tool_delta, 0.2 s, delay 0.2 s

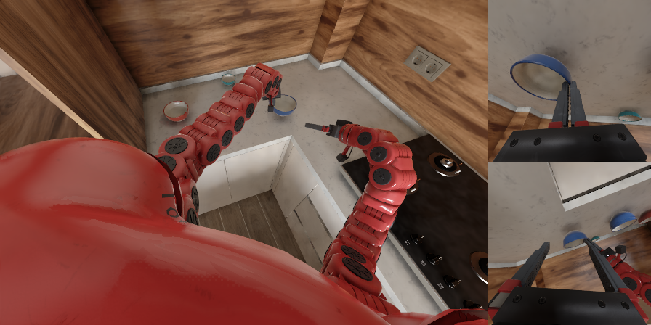R 294 522 473, -32 59 74, -93 -37 -10, 80. L 142 589 692, 21 87 46, -98 22 2, 3. Camera 683, 0 86 51, 100 0 0

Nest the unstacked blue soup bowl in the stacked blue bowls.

R500500499500500500500 L487584437497498492497
